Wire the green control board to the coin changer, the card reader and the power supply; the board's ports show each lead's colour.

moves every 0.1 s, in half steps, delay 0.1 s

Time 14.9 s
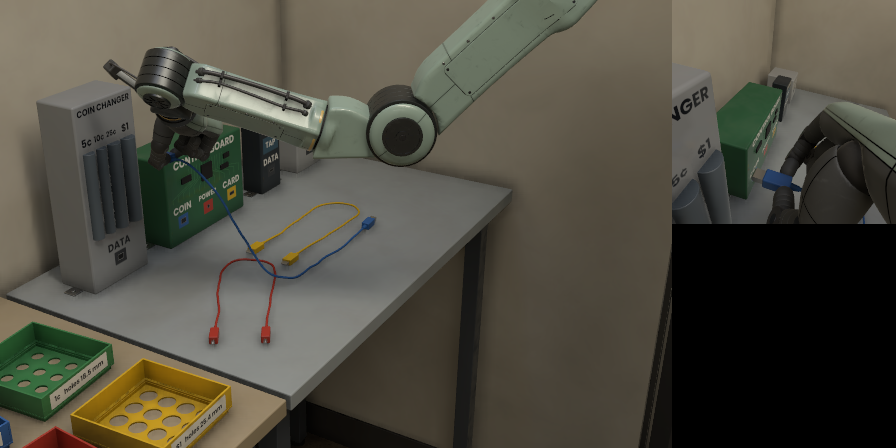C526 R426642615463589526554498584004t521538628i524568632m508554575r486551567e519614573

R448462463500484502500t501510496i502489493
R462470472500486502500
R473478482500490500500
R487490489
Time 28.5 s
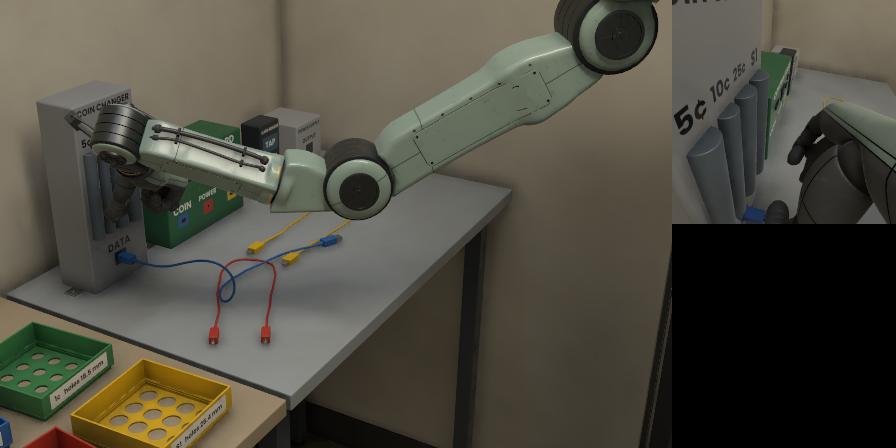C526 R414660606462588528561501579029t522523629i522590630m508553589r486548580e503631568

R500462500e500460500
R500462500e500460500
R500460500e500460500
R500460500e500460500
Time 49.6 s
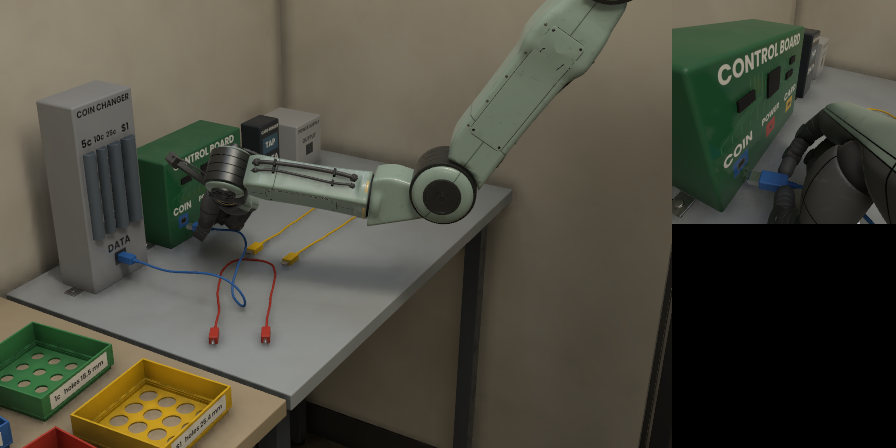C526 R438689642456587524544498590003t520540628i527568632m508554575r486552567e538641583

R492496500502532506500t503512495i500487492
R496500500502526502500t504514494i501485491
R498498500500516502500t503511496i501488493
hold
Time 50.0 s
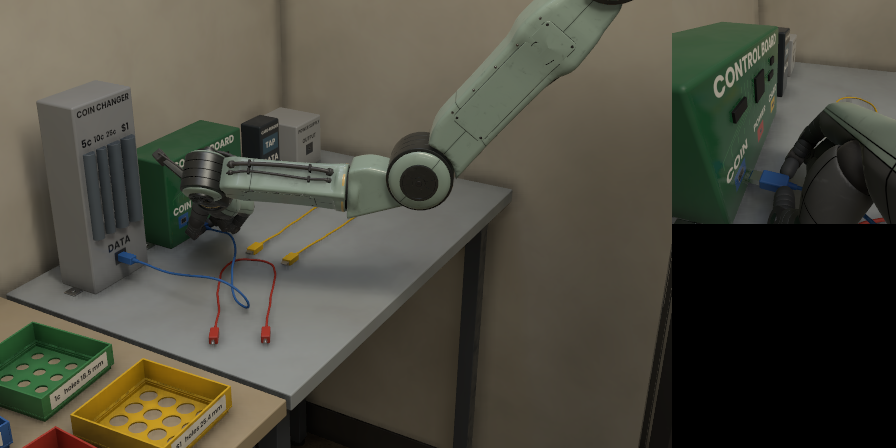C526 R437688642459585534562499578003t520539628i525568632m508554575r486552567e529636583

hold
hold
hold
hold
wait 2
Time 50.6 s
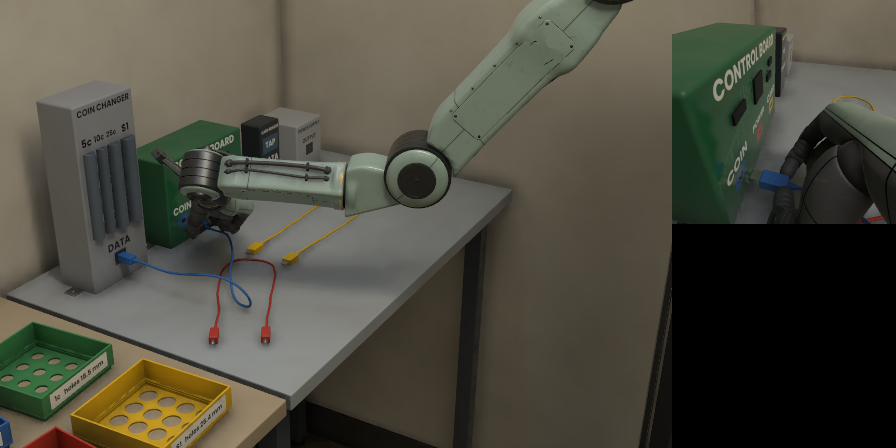C526 R437688642459585534563499577004t520539629i524568632m508554575r486552567e528635583

R500500502500492498500
R498498504500488496500
R494498506500490496500
R488498507498492498500
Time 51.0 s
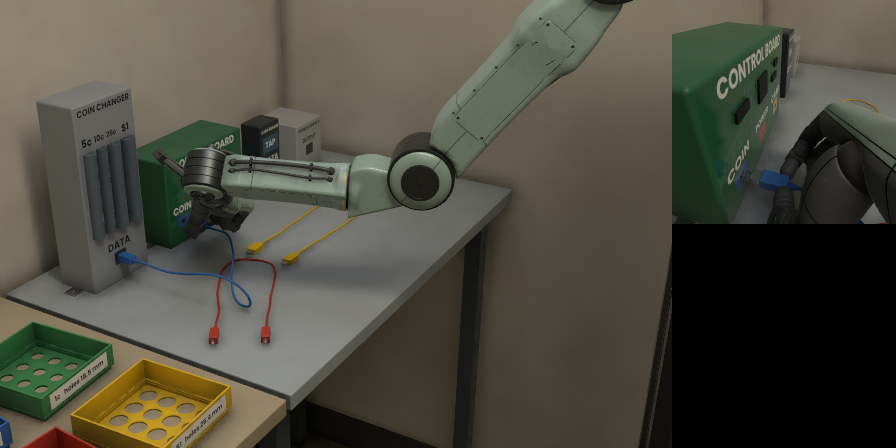C526 R436688643459586532559498581004t521539629i524568632m508554575r486552567e529636583

R488500507
R490500505500498500500
R492500504
R492498504t503514494i503486492
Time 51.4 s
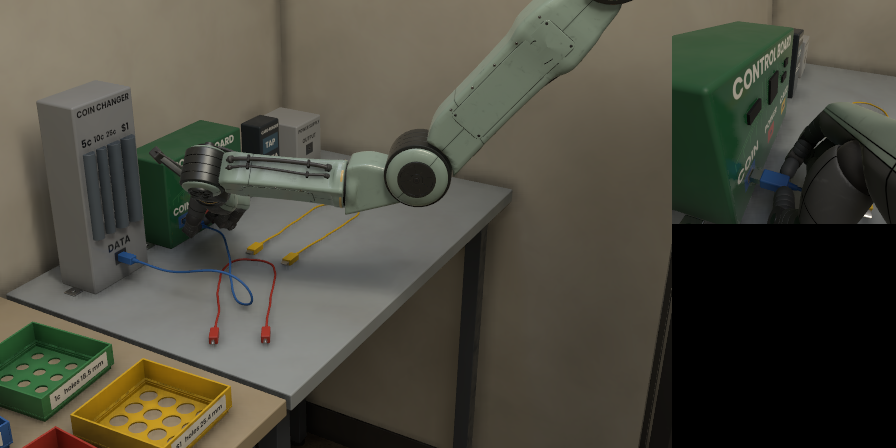C526 R435688644459586530556498583004t520539629i524569632m508554575r486552567e528635584

Rt504516493i504484491
R492500504t504518492i504482489
Rt505520490i505480487
Rt505522489i505478486
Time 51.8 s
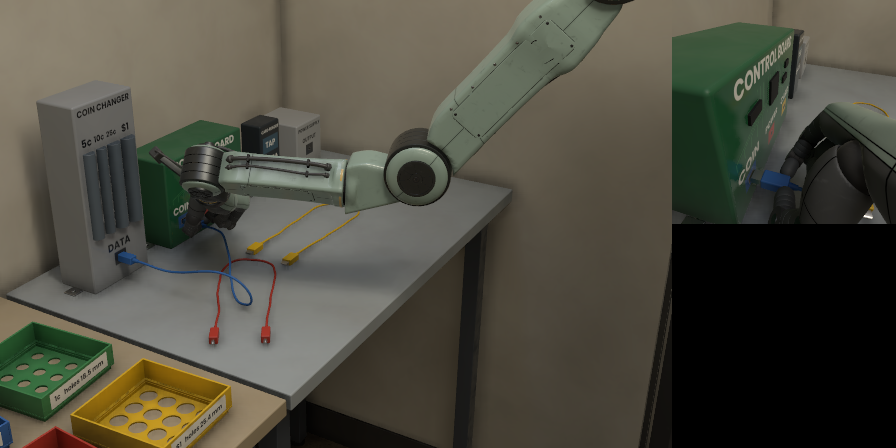C526 R434688644459586530556498583003t520539628i524569632m508554575r486552567e528634584

Rt505523488i505477485
hold
hold
hold
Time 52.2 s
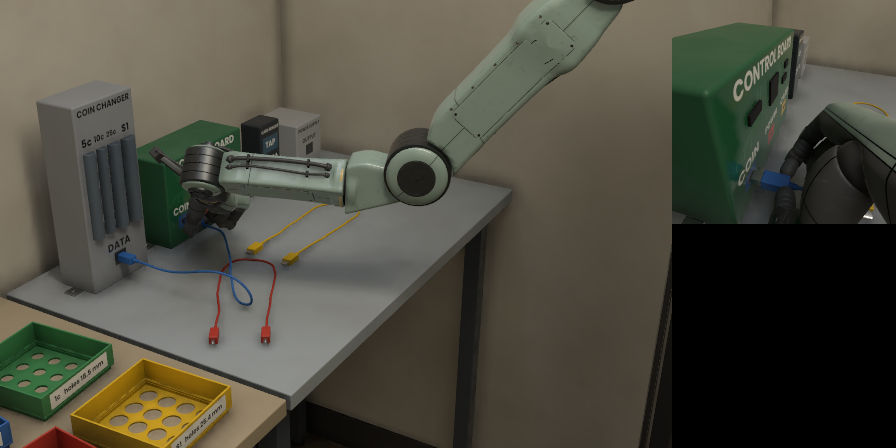C526 R435687644459586530557498582003t519539628i524569632m508554575r486552567e528634584

hold
hold
Rt505521490i504479486
Rt506522489i505477485
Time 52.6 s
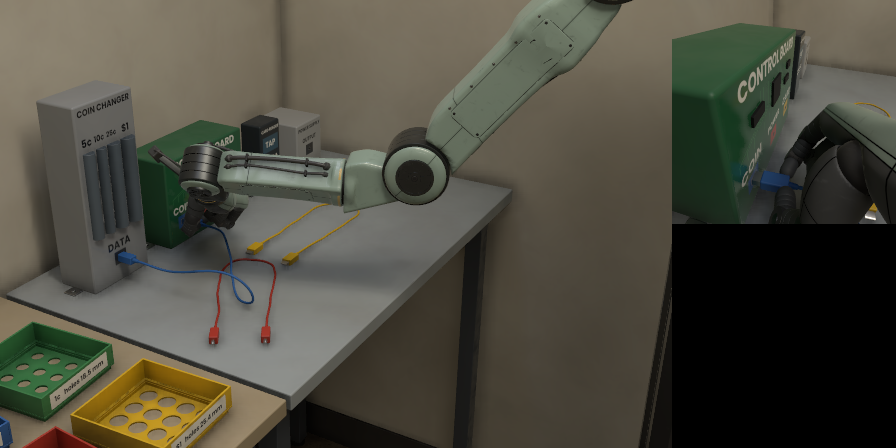C526 R434687645459586530556498583003t519540628i525569632m508554575r486552567e527634585

Ri505477484
hold
R496502502t506523488
hold
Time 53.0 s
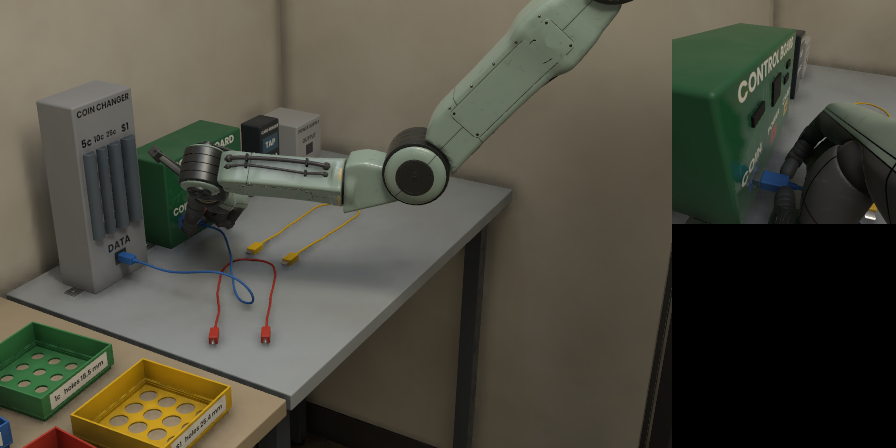C526 R434687645459586530556498583003t520540629i524569632m508554575r486552567e527634585

R496500502
Rt505522489i505478485
R496500500t505518492i504481488
Rt505520490i505480486
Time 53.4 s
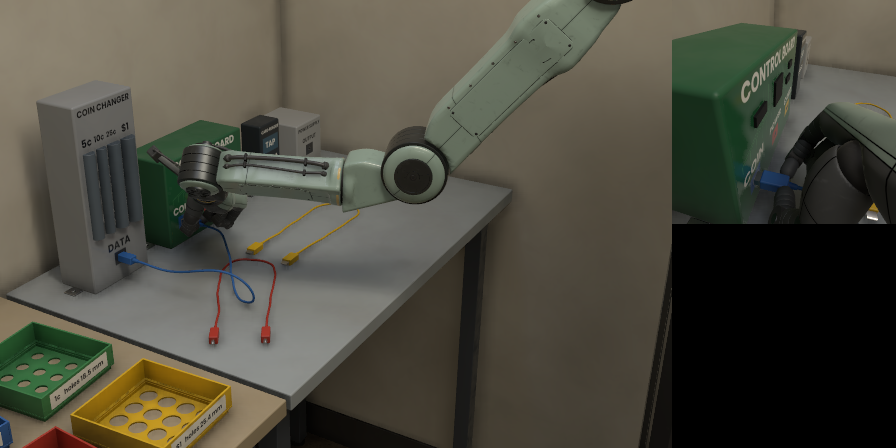C526 R433687645459586530556498583003t520540629i524569632m508554575r486552567e527634585

R496500502t505522489i505478485
Rt505523488i505477484
R496500502
hold
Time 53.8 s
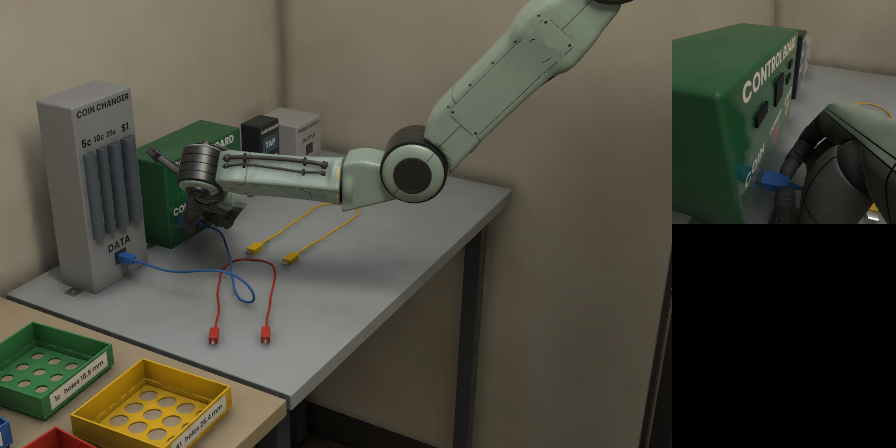C526 R433687645459586530556498583003t520540629i524569632m508554575r486552567e527633585

R494500502
R496500500
R498500498
hold
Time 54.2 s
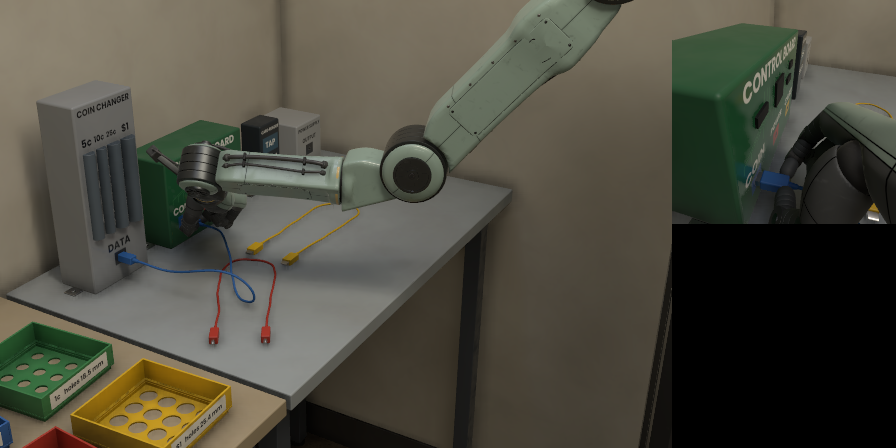C526 R433687645459586530556498583003t519540628i524569632m508554575r486552567e526633585

R500500498
hold
R498498500
R496498502
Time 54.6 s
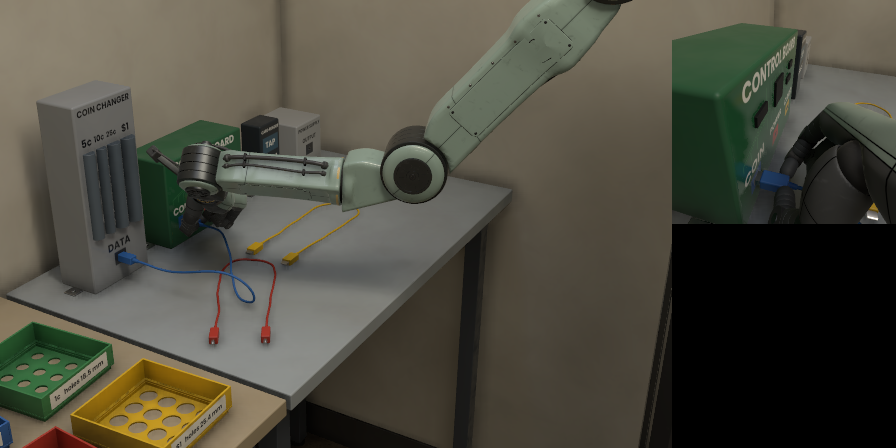C526 R433687645459586530556498583003t520540629i524569632m508554575r486552567e527634585

hold
R494500502
hold
R496498500
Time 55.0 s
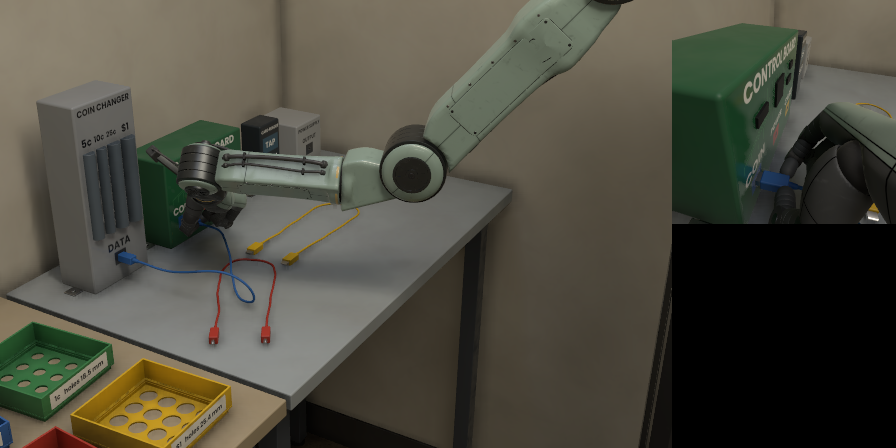C526 R433687645459586530556498583003t519540628i524569632m508554575r486552567e526633585

R500500500
R498502502
Rt506522489
R496500502i505478485
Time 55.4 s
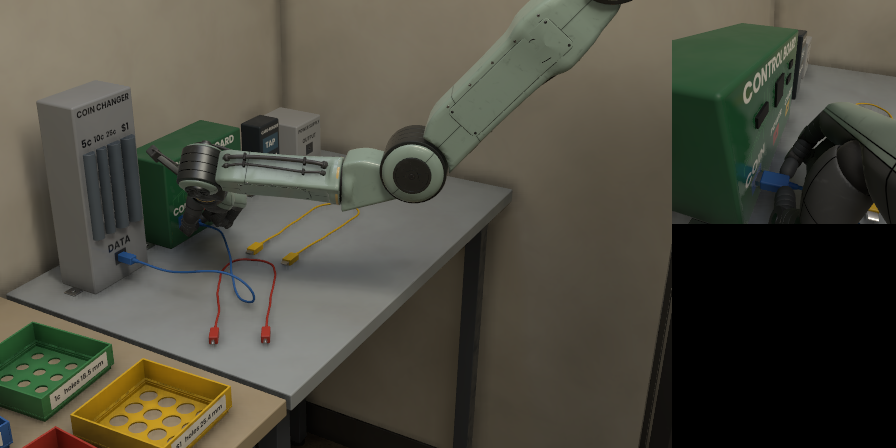C526 R433687645459586530556498583003t519540628i524569632m508554575r486552567e527633585

R494500502i505477484
R494500504
R498502504
R498502500
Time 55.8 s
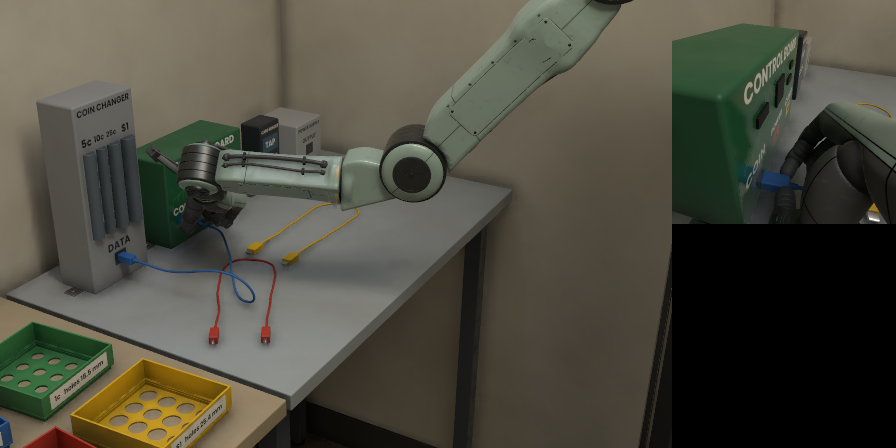C526 R433687645459586530556498583003t519540628i524569632m508554575r486552567e526633585

R496502498
R494502500
R494500502
R494500504
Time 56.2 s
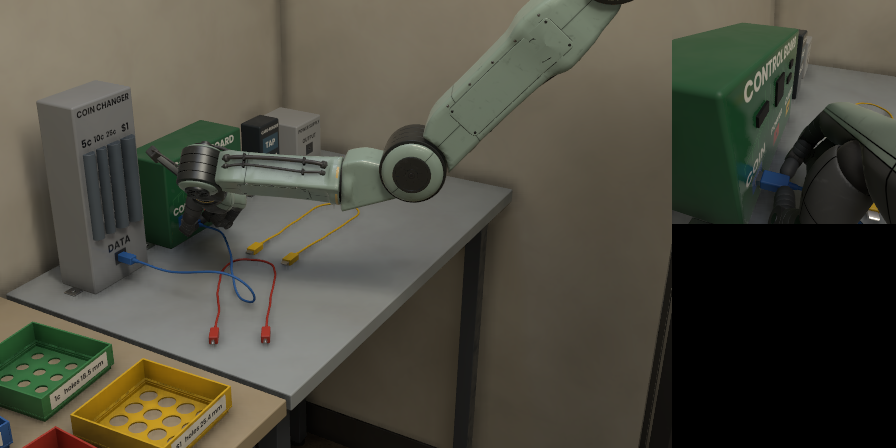C526 R433688645459586530556498583003t520540629i524569632m508554575r486552567e526633585

hold
R496504500
R496502500
hold
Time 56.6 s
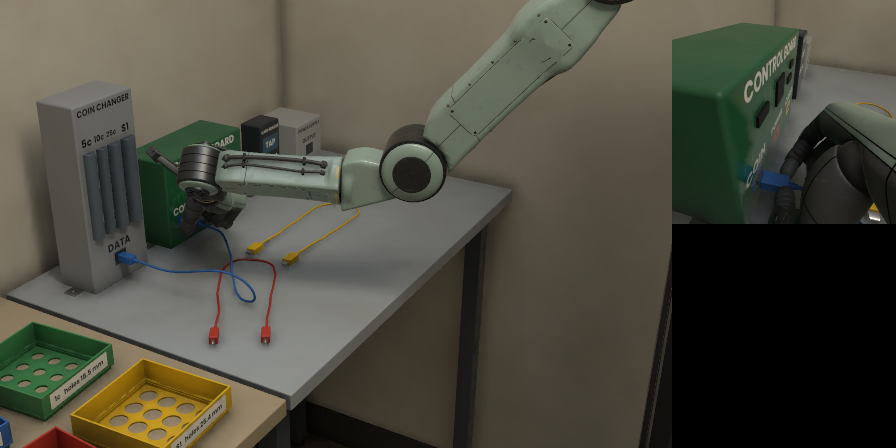C526 R433688645458586530556498583003t520540629i524569632m508554575r486552567e526633585

hold
R494502502
R492502504
R494500502
R496502498
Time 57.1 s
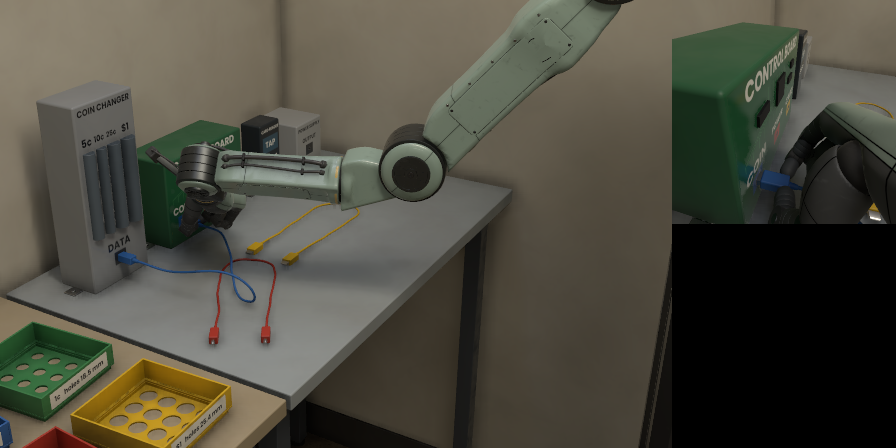C526 R433688645459586530556498583003t520540629i524569632m508554575r486552567e526633585

hold
R496502502
hold
R496502502
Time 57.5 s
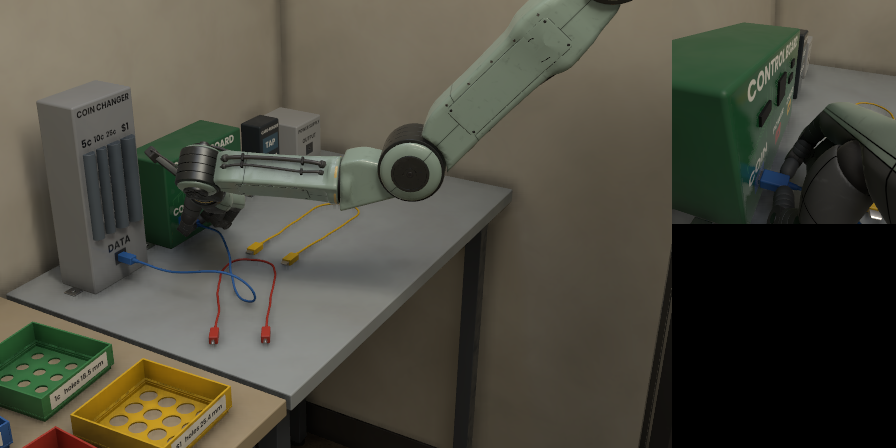C526 R432688645459586530556498583003t521539629i524569632m508554575r486552567e526633585

R494502502
R494502504
R494502504
R494500504502500498500
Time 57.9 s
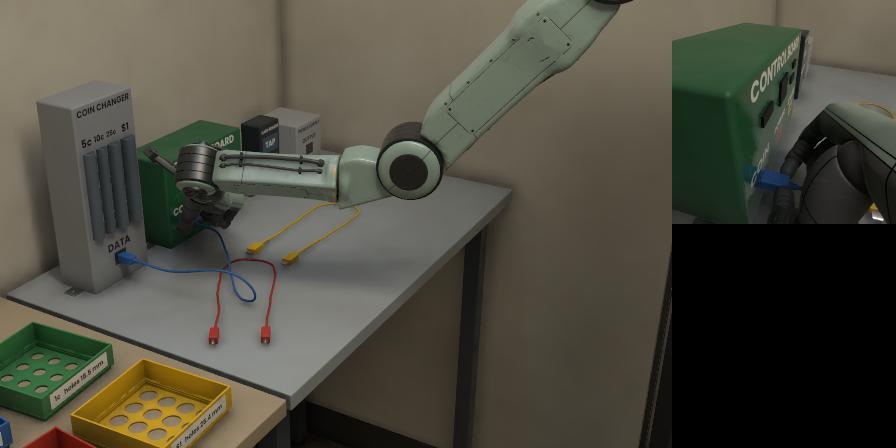C526 R432688646459586530556498583003t521539629i524569632m508554575r486552567e525632585

R492500504
hold
R490500505
R490500507
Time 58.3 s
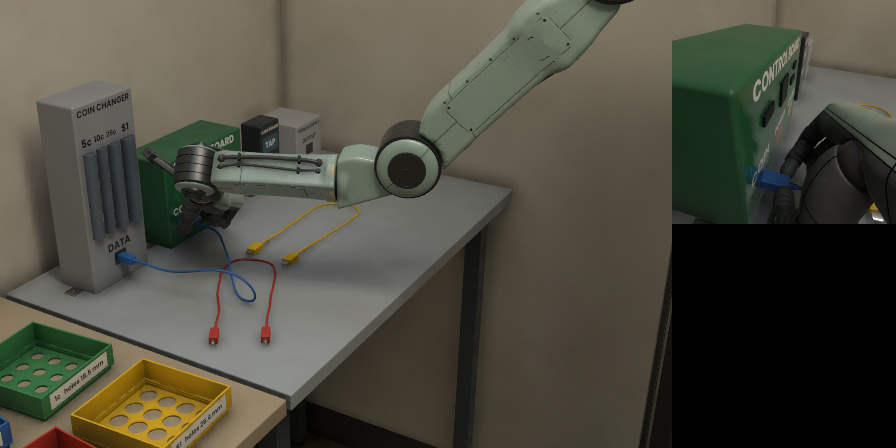C526 R432688646460586531556497582003t521539629i524569632m508554575r486552567e524632585

R490500507500498502500
hold
hold
R498502502500500500500
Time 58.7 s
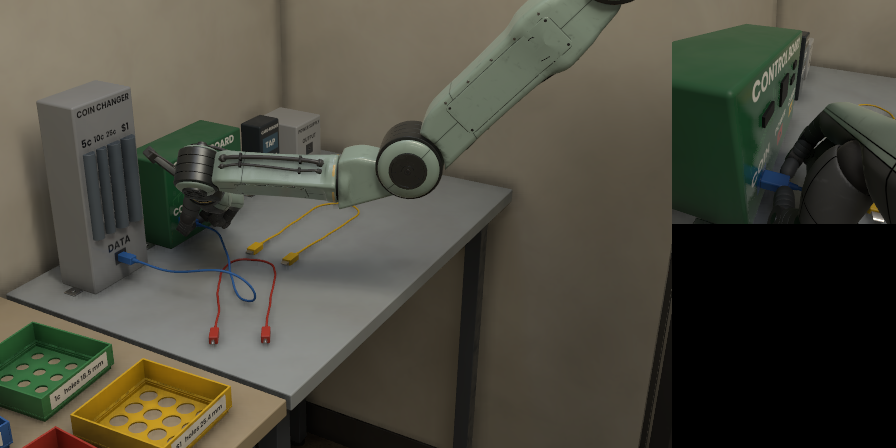C526 R432688646459586531556497583003t520539629i524569632m508554575r486552567e525632585

hold
hold
hold
hold
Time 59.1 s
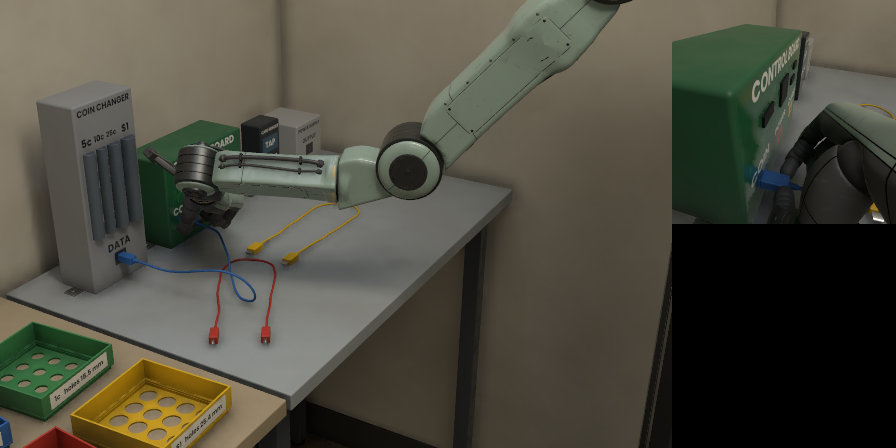C526 R432688646459586531556497583003t520539629i524569632m508554575r486552567e525632585

R500502502t503514494i503485491
R502502502t501502499i501497499
Rt500499500i500501500
R504502502
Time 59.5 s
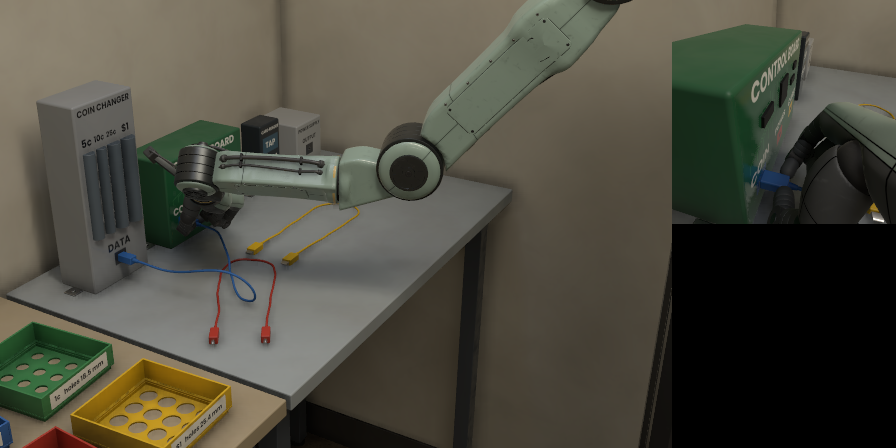C526 R432688646459586531556497583004t520539629i524568632m508554575r486552567e525632585

Rt500499500i500501500
Rt500499500i500501500
Rt500496500i500504499
Rt501492500i499510499m500499506r500498505
Rt501489499i498512498m500497509r500496508
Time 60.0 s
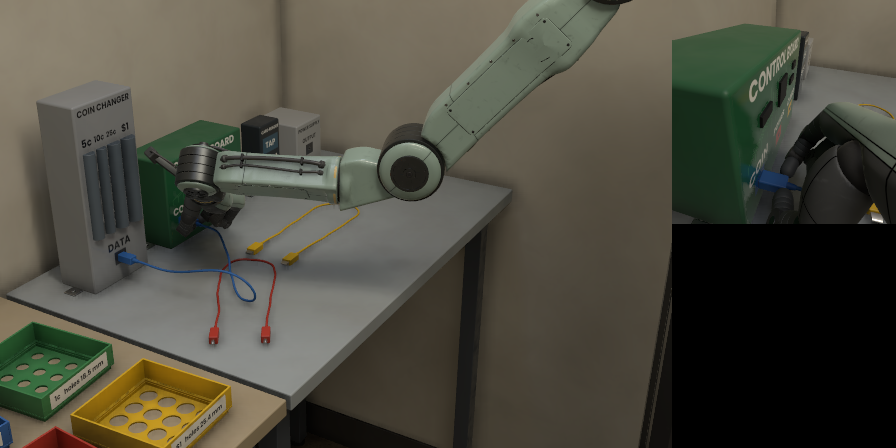C526 R432688646459586531556497583008t521536629i524571632m508554575r486552567e526633585

Rt501492501m500499510r500497509
Rt501498500i499505499m500500508r500498507
R500498498t501500500i500503500m500501505r500500505
R510484493t500497500i499505500m500500504
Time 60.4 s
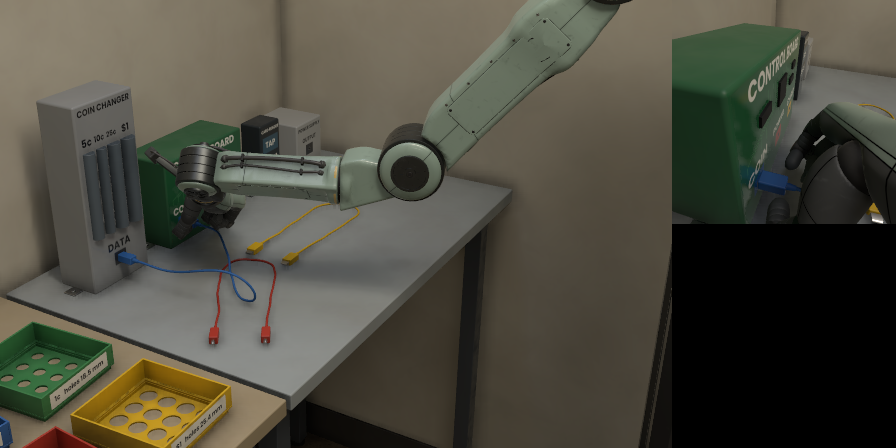C526 R432688646459586531556497583022t522527629i523583630m508553587r486548577e526633585

R519468491500498500500i499506500r500500502
R526468494498486500500t500497500
R532474498498474498500
R538484506498460498500
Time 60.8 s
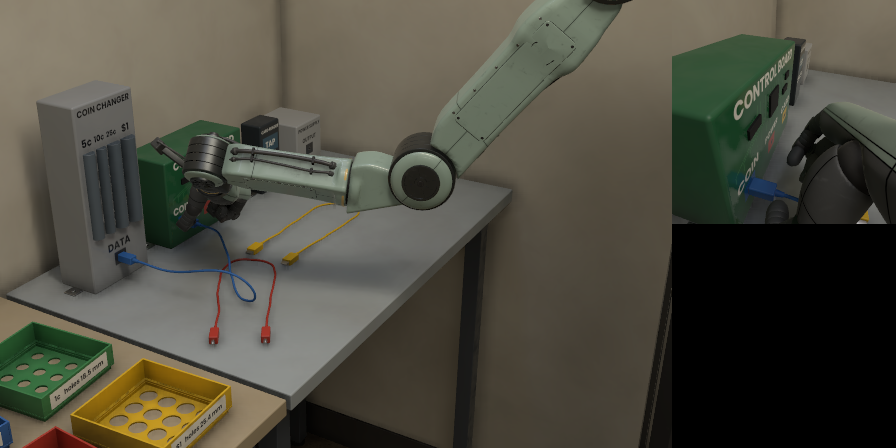C526 R436683644458586528552498585028t522523629i522589630m508552590r486548580e532637584

R539492510498450498500
R539498512500446498500
R537498512500446498500
R535500512500450498500
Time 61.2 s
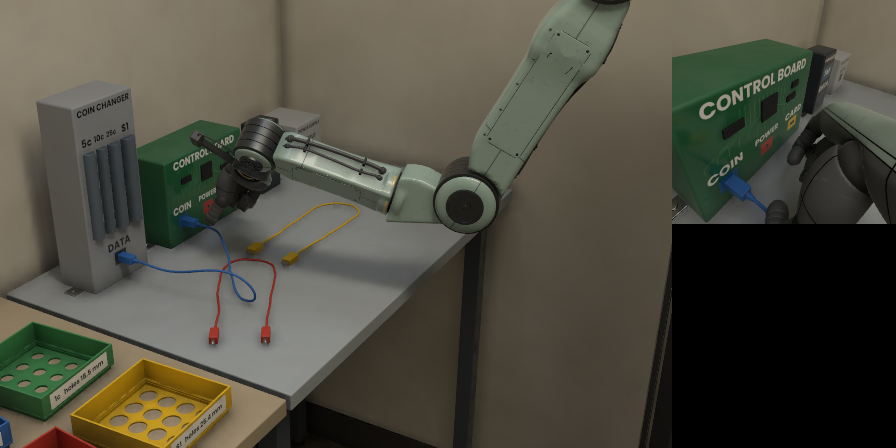C526 R444680645453587511520498598029t522523629i522589630m508552590r486548580e550647585

R533502512500452500500
R531504510500452500500
R531504510500454498500
R529504510500456498500
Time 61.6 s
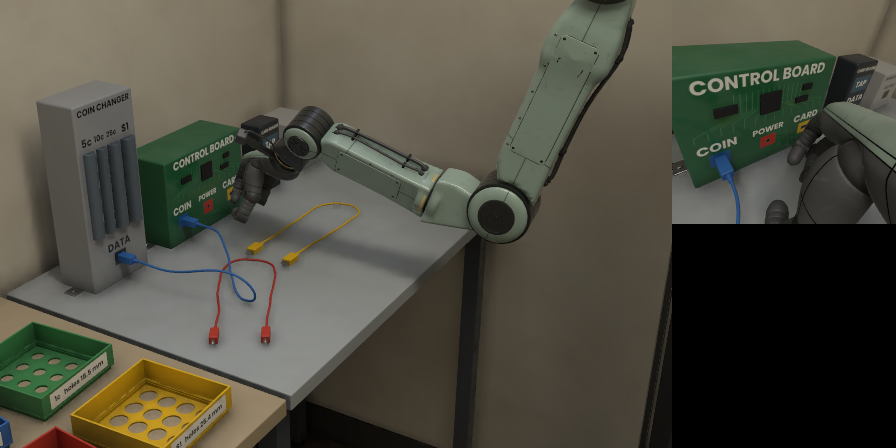C526 R451681647453588493482499598029t522523629i522589630m508552590r486548580e563652586

R527506510500456500500
R527506508500456500500
R529506508498456498500
R529506508498456498500
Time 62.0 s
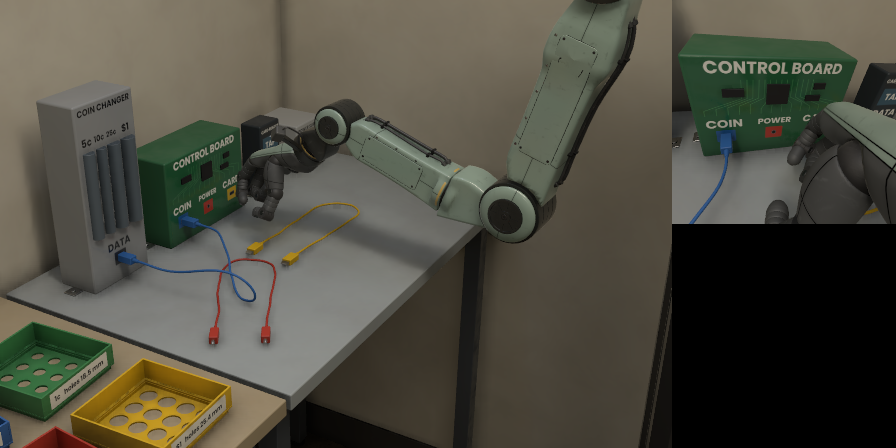C526 R458682648460588476447499585029t522523629i522589630m508552590r486548580e569653590

R527506508500454500500
R524508507500456500500
R522510503498462500500
R512514497498474500500
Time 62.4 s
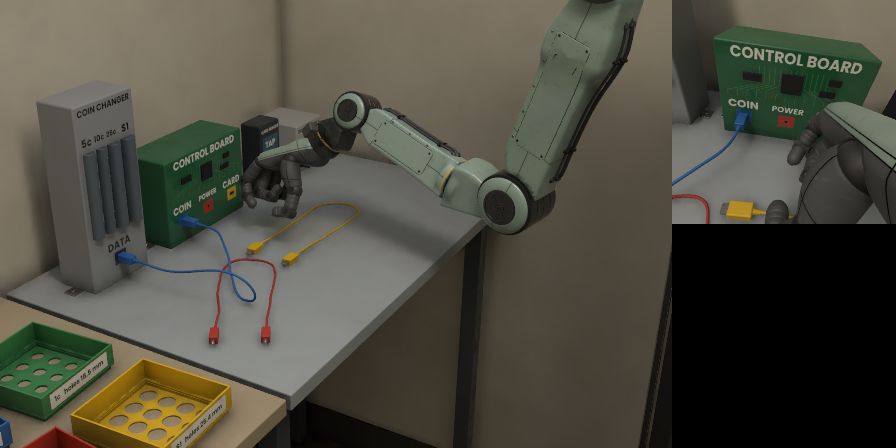C526 R465684649470588464422499563029t522523629i522589630m508552590r486548580e568651596

R502516492500484498500
R498512492
hold
hold
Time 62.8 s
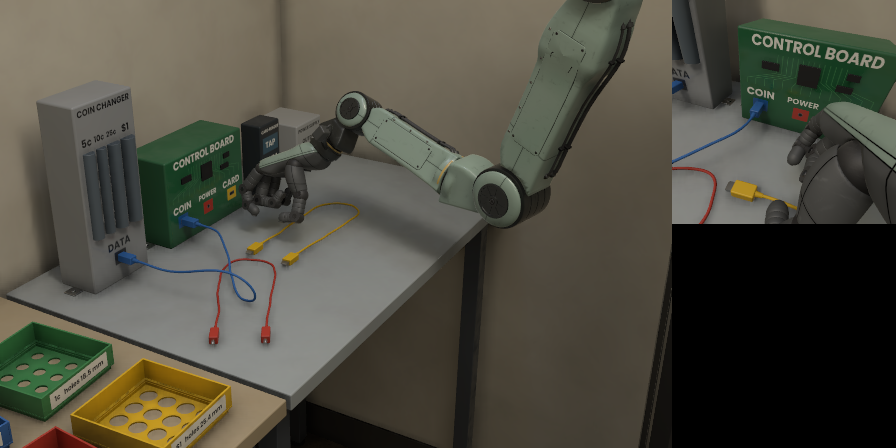C526 R466686648475588461416500554029t522523629i522589630m508552590r486548580e567651597

hold
R491512486t500503500i500497500
R484524471t500505500i501495500
R480532465i501495500
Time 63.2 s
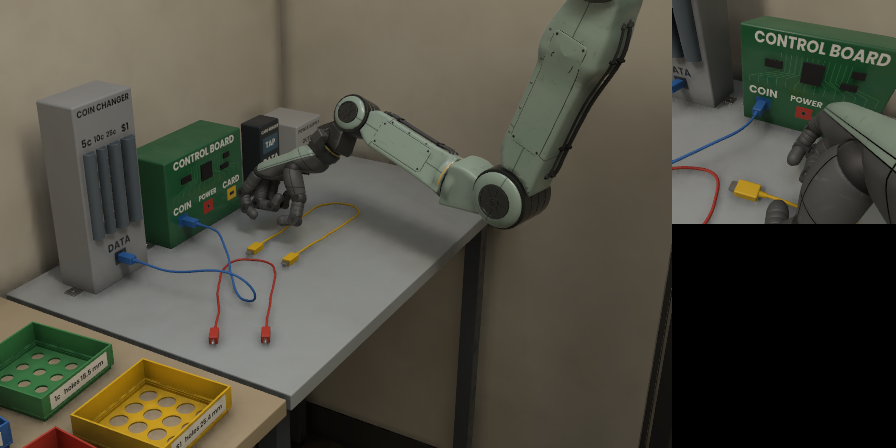C526 R464688646475588461416500554027t522525629i522588630m508552590r486548580e567651596

R482534469t500504500i501495500
R487534479498500502500t500503500i500495500
R491528486i500495500
R496520492t500502500i500495500
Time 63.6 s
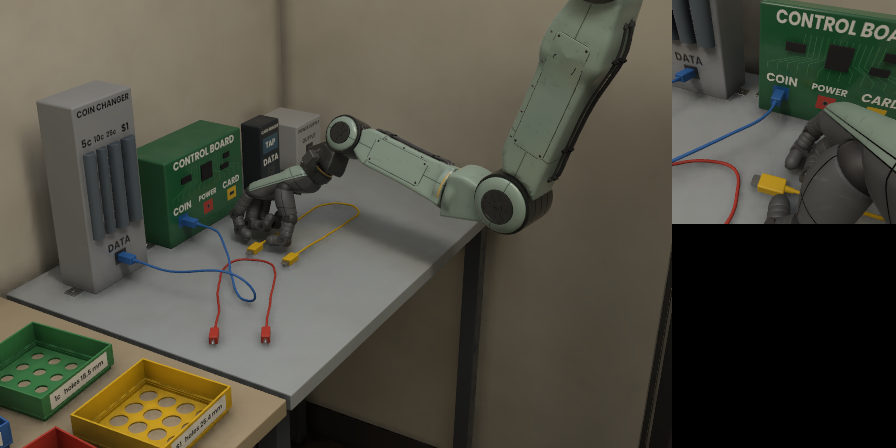C526 R461696640474588460416500554018t522530629i523581630m508552590r486548580e567652593

R500512496t500502500i501495500
R500506500t500503500i501495500
Rt500504500i501495500
Rt500504500i501495500
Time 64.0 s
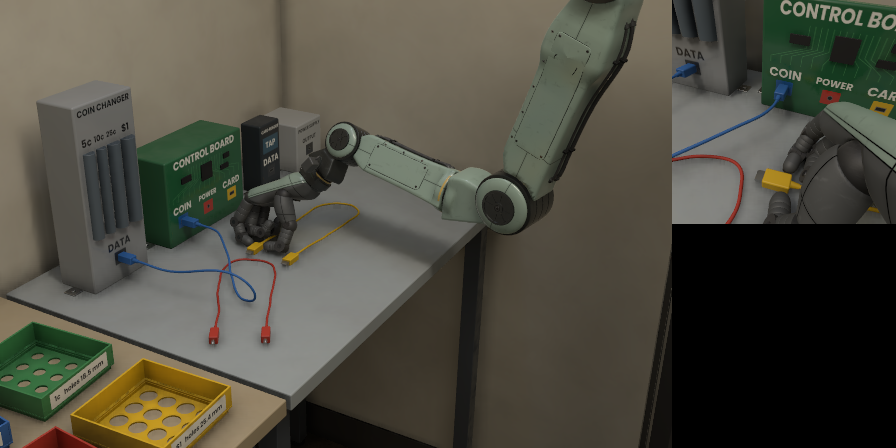C526 R460697639474588460416500554013t523532629i524575631m508552590r486548580e568652593

Rt499504500i500495500
Rt499504500i500495500
Rt499504500i500495500
Rt499501499i500498499
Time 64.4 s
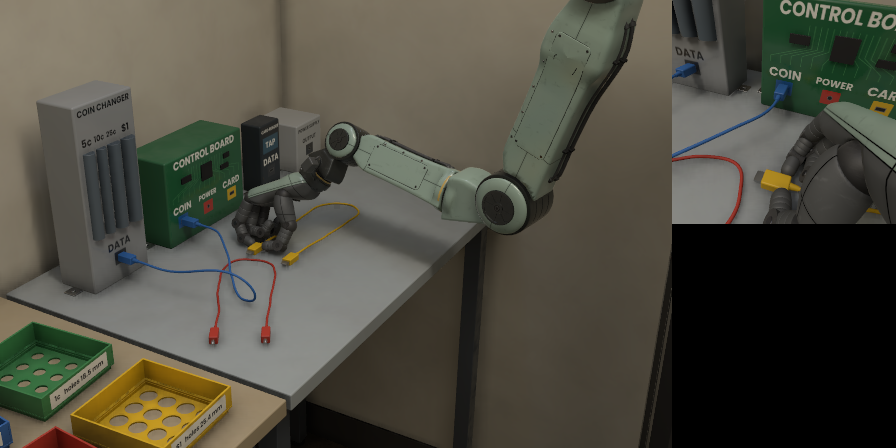C526 R460697639474588460416500554007t523536629i524570631m508552590r486548580e567652593

Rt500505498i501495497m500500497r500500498
Rt501509496i502491494m500499496r500500496
Rt501511496i502490494
Rt500511496i502488494m500500496r500500496
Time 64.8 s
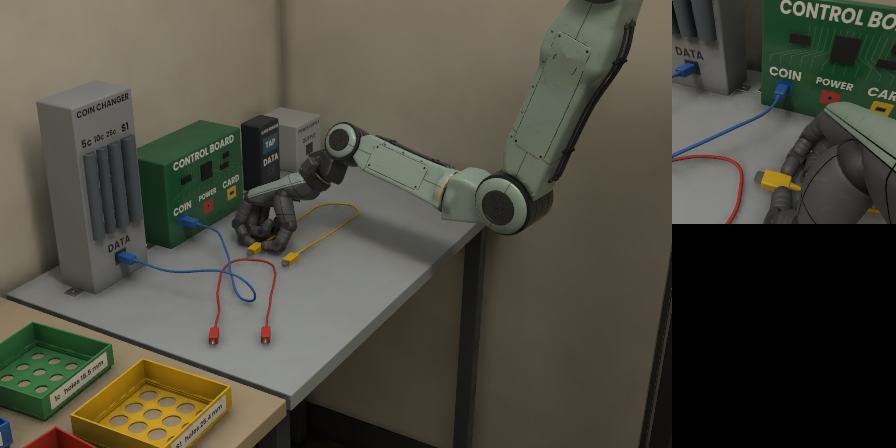C526 R460697640474588460416500554004t523537628i524569630m508552586r486548576e567652593

Rm500500496r500500497
R500498500t501513495i503486493m500500496r500500497
R502482502500502500500t502520490i504480488m500500496r500501497
R504464508500508500500t502519491i504481488m500500496r500501497
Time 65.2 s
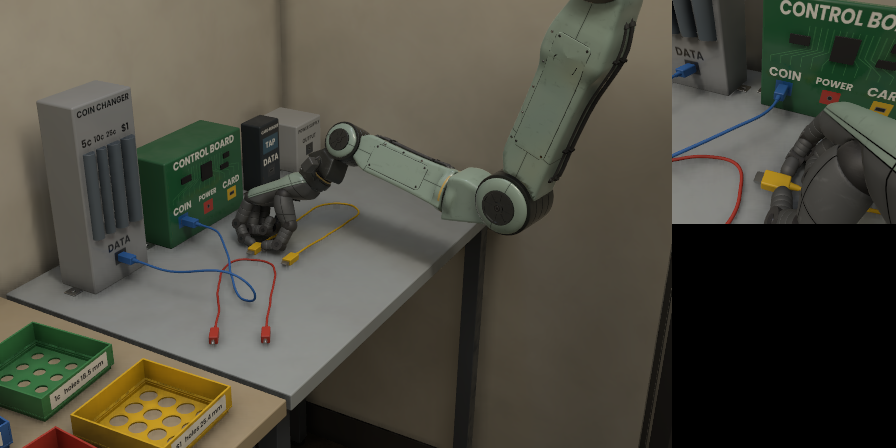C526 R460697640474588460416500554004t523538628i525569631m508552582r486548573e568652593

R509460523502522500500t501516493i502484491m500500496r500501497
R514464539502538500500t501511496i501488494m500500496r500501497
R519472553500548500500m500501497r500501497
R522478563502552500500t502514494i502486491
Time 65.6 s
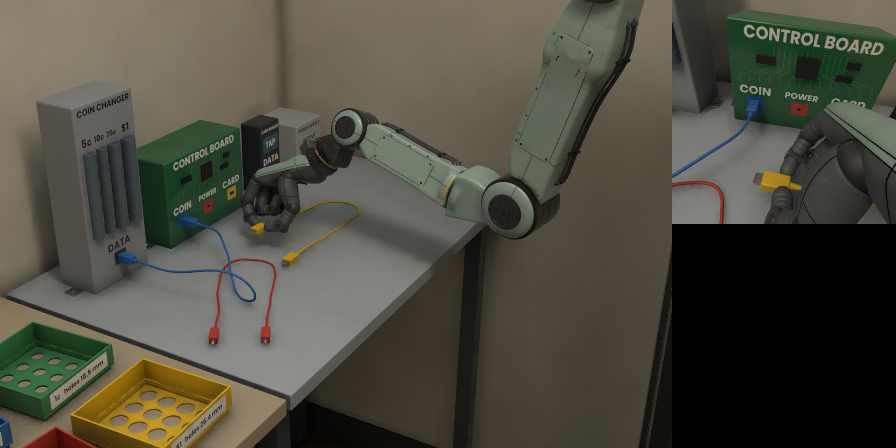C526 R463689646466588467429499571004t522538628i524569632m508552577r486550569e570653591

R524488569502554500500t502516493i503484490m500502499r500502498
R524494571502556500500t502518492i504482489
R526496573502556498500t502520490i503480487
R526498573502556498500t503522489i500479486
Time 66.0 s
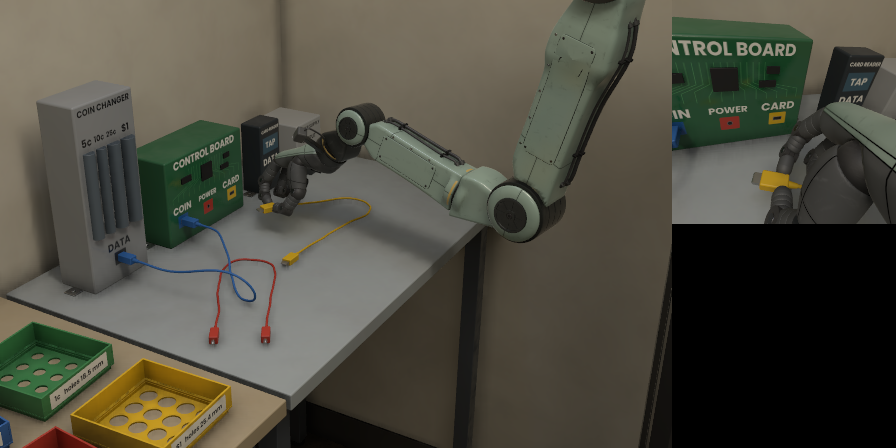C526 R468686662456588483464499593004t522538629i527569631m508554575r486552567e572653589

R524502573502556500500i503478485
R524504573504556500500
R522502573504556498500
R520500575502556498500
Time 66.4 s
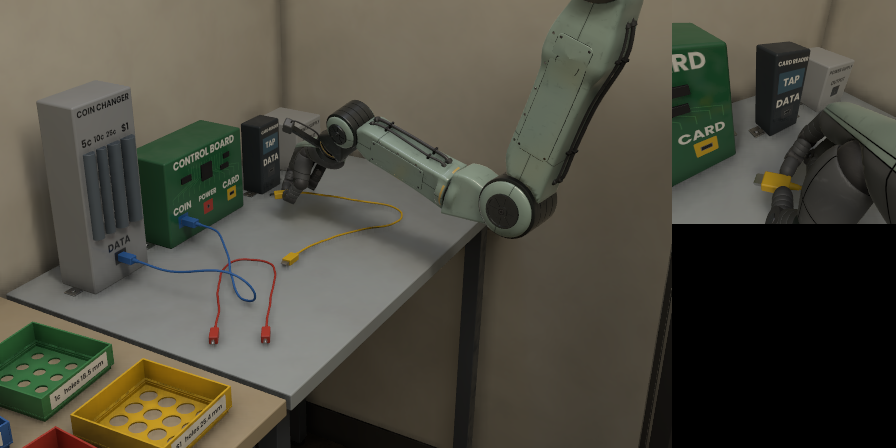C526 R473687679453588504505499600005t522538629i525569632m508554575r486552567e569652591

R520502575502556498500
R518504573502554498500
R512504567502548500500
R503504558502540498500
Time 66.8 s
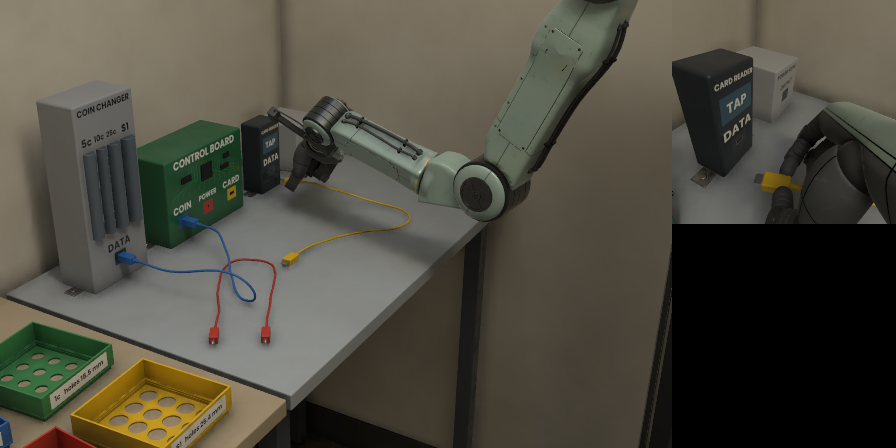C526 R478687697459588524547498588005t522538629i525569632m508554575r486552567e557647601

R489504543502524498500
R476502527502510498500
R483500511t504520490i503479486
Rt504518492i503481488
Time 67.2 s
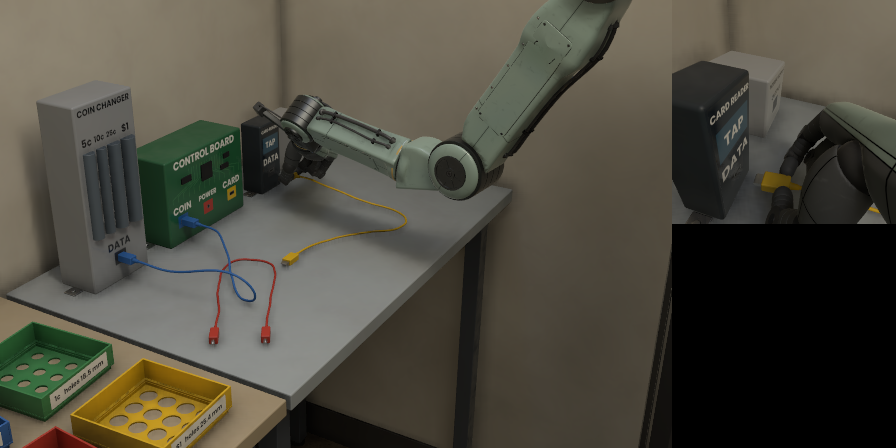C526 R475688704463588529557497582005t522538629i525569632m508554575r486552567e550642606

Rt503514494i502485491m500500499r500500499
Rt503510496i501488493
R500500500
Ri502489493r500500501
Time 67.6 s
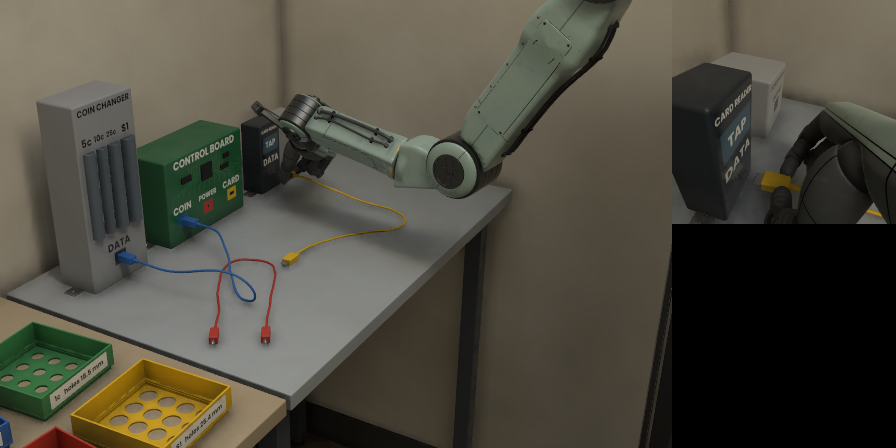C526 R475688704464588529557497582005t523537629i525569632m508554575r486552566e549642606

hold
hold
R494498504500498502500
R486498507
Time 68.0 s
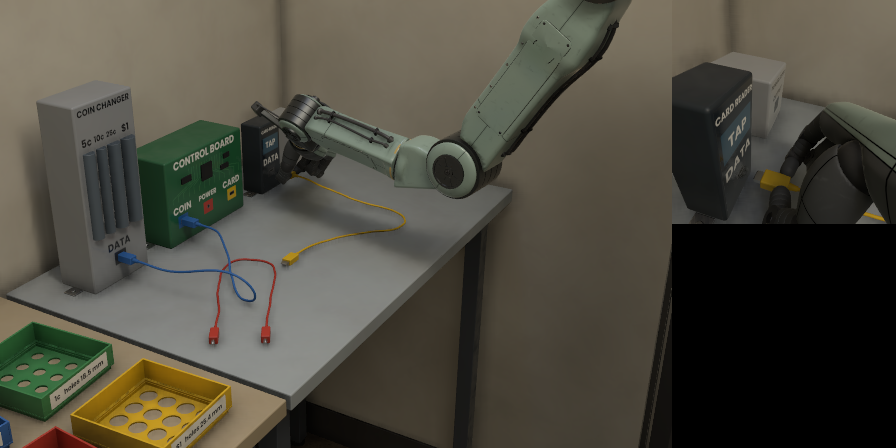C526 R475688704463588529557497582005t524537629i525569631m508554575r486552567e549642606

R484498509500498502500
R486498507
R490498507
R492500504
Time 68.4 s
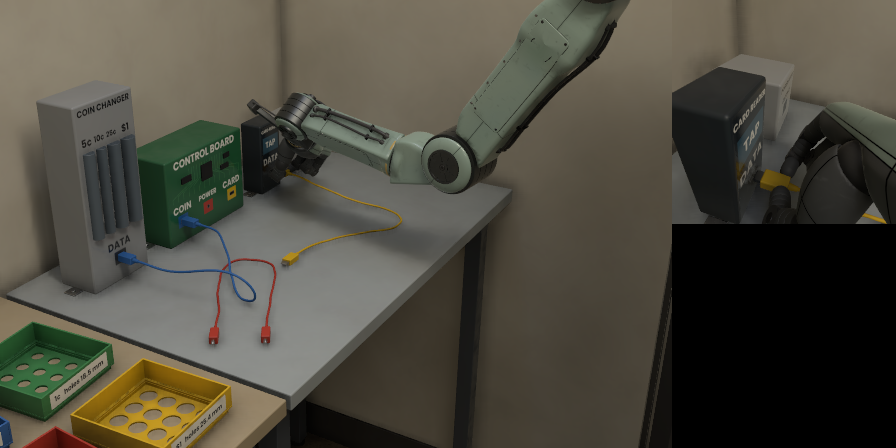C526 R472687706462588528556497583005t524537629i525569631m508554575r486552567e547640608

R492500504
R492498504
Rt501512495i502488493m500500501
Rt502514494i503486492
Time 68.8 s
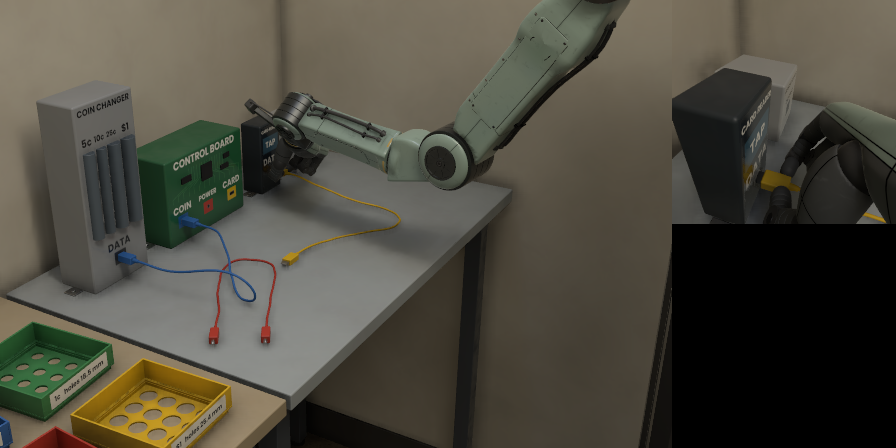C526 R471687707462588528556497583005t523537629i524569631m508554575r486552567e546639609

Rt502516493i503484490
Rt502518492i503482489
Rt502519491i501480487
Rt503521490i501478485
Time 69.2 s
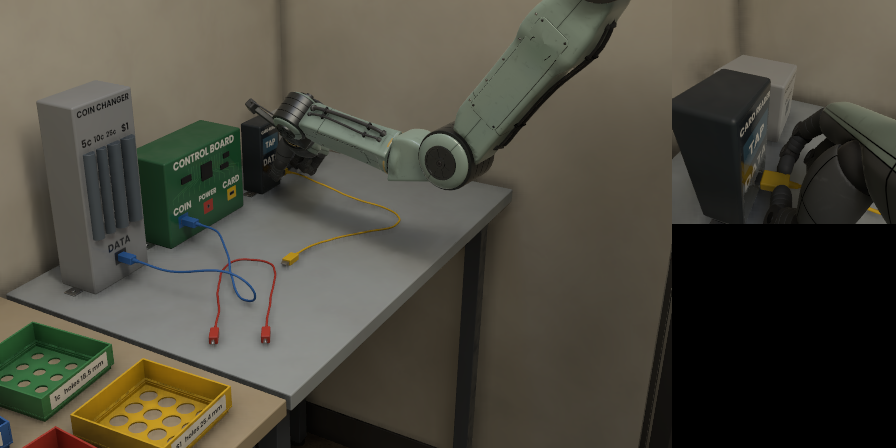C526 R471687707462588529556497583004t523538629i527569632m508554575r486552567e546639609

Ri502478485
Rt504522489
hold
hold
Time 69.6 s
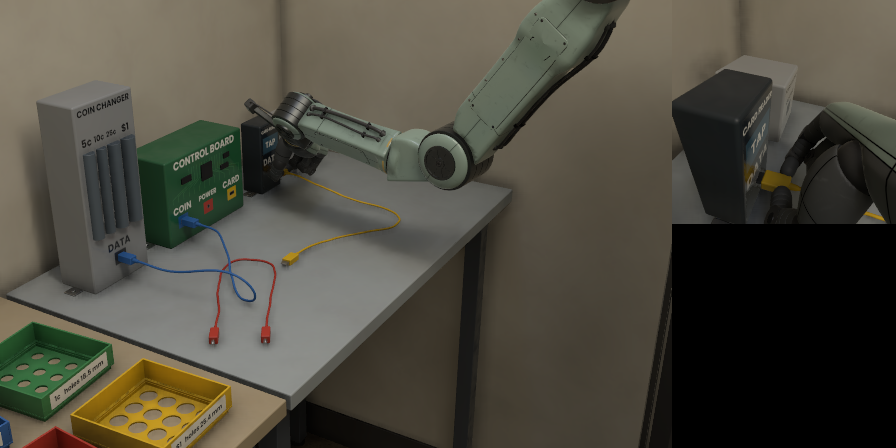C526 R471687707462588529556497583005t523538629i525569632m508554575r486552567e546639609

hold
hold
R494500502502500502500
R492502504502500504500
R490500505
